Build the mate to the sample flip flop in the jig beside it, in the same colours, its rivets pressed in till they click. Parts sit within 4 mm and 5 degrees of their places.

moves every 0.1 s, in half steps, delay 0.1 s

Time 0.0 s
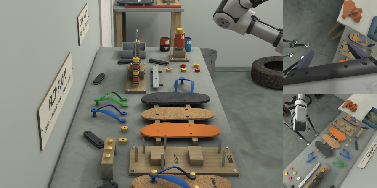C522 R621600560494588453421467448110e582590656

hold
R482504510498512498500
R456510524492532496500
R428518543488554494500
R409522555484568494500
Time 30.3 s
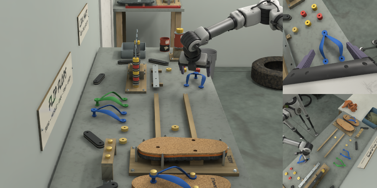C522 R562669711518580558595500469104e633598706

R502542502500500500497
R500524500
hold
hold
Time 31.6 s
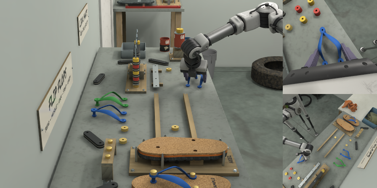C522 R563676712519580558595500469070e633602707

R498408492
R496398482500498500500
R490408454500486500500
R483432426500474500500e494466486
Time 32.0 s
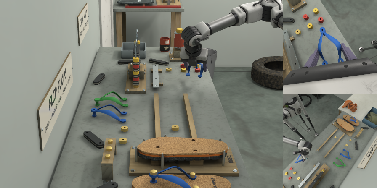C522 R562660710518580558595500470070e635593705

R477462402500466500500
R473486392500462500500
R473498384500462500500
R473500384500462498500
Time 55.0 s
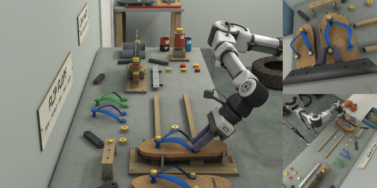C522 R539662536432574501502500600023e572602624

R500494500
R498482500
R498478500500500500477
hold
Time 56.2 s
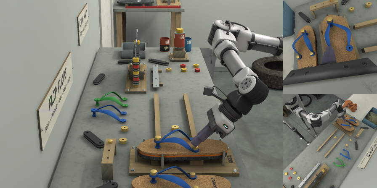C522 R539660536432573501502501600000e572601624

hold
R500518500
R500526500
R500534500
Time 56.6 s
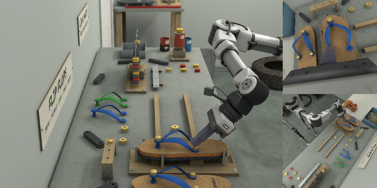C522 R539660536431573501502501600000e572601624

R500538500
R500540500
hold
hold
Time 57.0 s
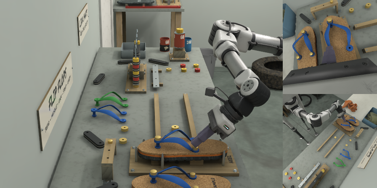C522 R539660536430571501502501600000e572602623

R500512500
R496486500502498492510
R474460504502500494507
R448442513500500498510
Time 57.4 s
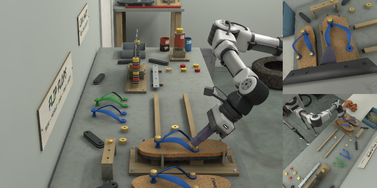C522 R538659536432573501501500600000e572601624

R420462519500500498500
R398492523500498498512
R388508525
R388508525500500500517
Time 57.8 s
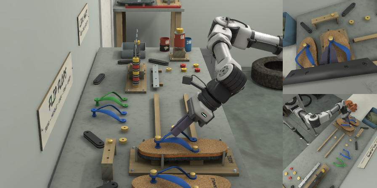C522 R521653540433574501501500600012e572599627

R390508523
R390508523500498500506
R390508523
R390508523500498502505
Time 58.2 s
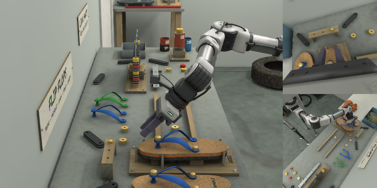C522 R499654545433574501501500600028e571604628

R394508523500500502500
R404512521
R432522515
R460534508
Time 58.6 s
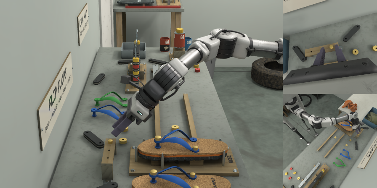C522 R478656549433574501501500600033e570609623

R484540502
R496538498
R500526498
hold
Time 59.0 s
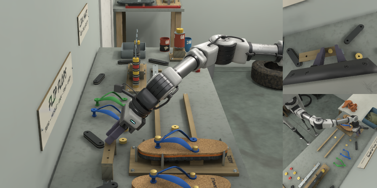C522 R475663550432574501501500600033e570613620

hold
R502500500500500500467
hold
R500500500
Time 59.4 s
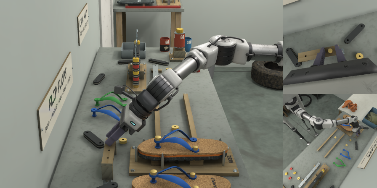C522 R475664550432574501501500600033e570614620

hold
hold
hold
hold
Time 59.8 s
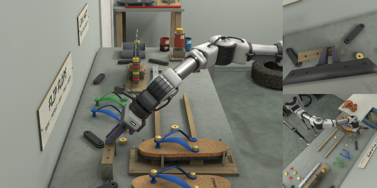C522 R475664550432574501501500600014e570614620

hold
R500476500
R502446500
R512418502
R528412504
R558436505
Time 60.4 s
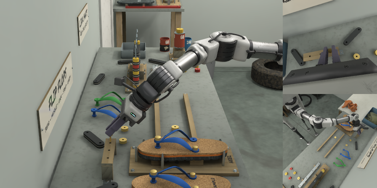C522 R476655550432573501501500600014e570610621

R586466507
R604490509e513462562
R608496511
R608498511
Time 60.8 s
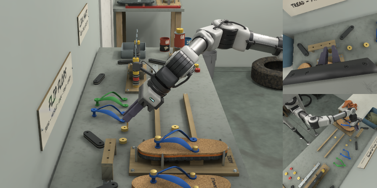C522 R491646551432573501501500600014e572601631

R608500511
R608500509
R608502509
R606506507500502500500
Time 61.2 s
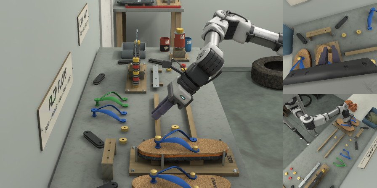C522 R513646553432573501501500600014e575596640

R600510505
R582516503
R558516501
R532512500
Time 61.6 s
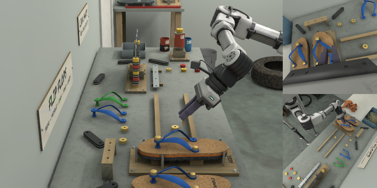C522 R533647555432573501501500600014e577593643

hold
R502502498
hold
hold
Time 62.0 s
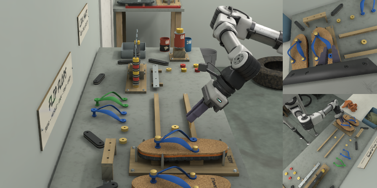C522 R537649555432574501502500600014e577593643

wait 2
R508514492
R514528486
R514534486
R508530492
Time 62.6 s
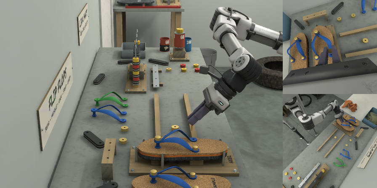C522 R538651553432574501502500600014e576594641

R504526496
R502524500
R500516500
hold
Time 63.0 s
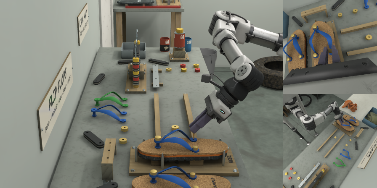C522 R539657552432574502502500600014e575597640

hold
hold
R500510500
R500518500
R502524500
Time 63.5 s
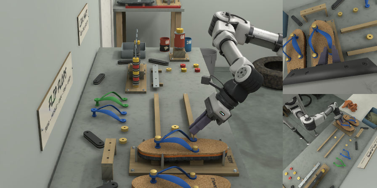C522 R539658552432574501502500600014e574598640

R502520500
R500512500
hold
hold
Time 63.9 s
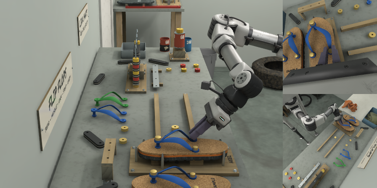C522 R539662552432574501502500600014e574600639

hold
R500500500500500500510
hold
hold
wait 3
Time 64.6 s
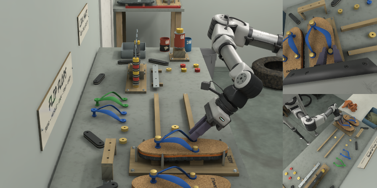C522 R539662552432574501502500600024e574600639

R500494500
R500484500
R500480500500500500477
hold
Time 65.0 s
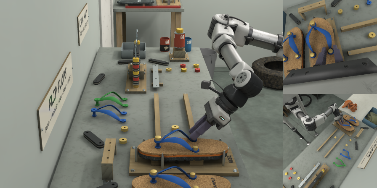C522 R539661552432574501502500600024e574599639

R500496500
hold
hold
hold
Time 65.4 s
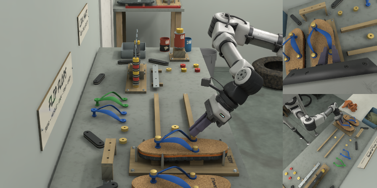C522 R539660552432574501502500600007e574598640

hold
hold
R500504500
R500510500
R500514500
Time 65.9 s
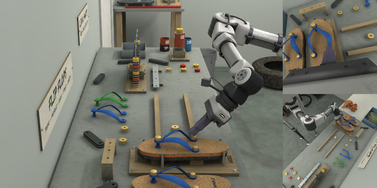C522 R539660552432574501502500600000e574599640

hold
hold
hold
R500518500
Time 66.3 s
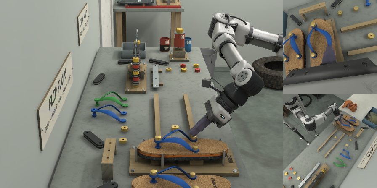C522 R539660552432573501502500600000e574599639

R500526500
R500534500
R500540500
R500540500
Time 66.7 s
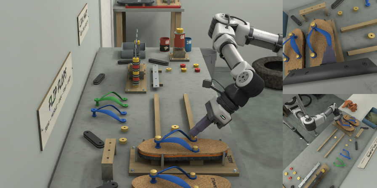C522 R540661552430572501502500600000e574599639

hold
hold
R500514500e502496502
R500484498500500490526e506482504
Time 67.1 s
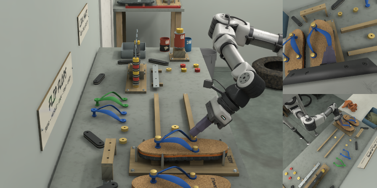C522 R540661552430571501502500600000e574600639

R506442492e510466502
R516404484500500498540e514450496
R530396474500498500540
R536408466500498498540e508466472
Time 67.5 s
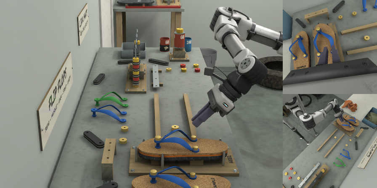C522 R542648550432573501502500600021e576593639

R532426468500500498540e502482470
R524444476500502500540e502486474
R514470486500500500540
R504490496500500500539
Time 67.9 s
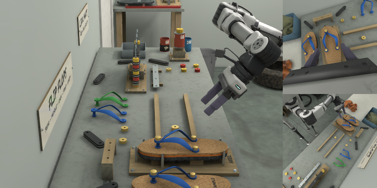C522 R548634544432574501502500600078e577588634

hold
hold
hold
hold
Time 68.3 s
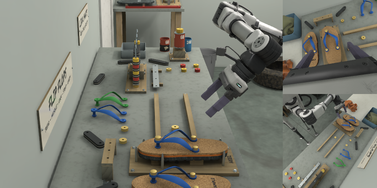C522 R548634544432574501501500600110e577587633

hold
hold
hold
hold
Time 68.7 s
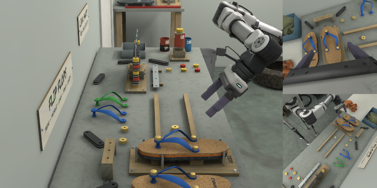C522 R548634544432574501501500600110e577587633

hold
hold
hold
hold
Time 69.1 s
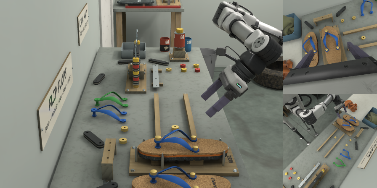C522 R548634544432574501501500600110e577587633

done
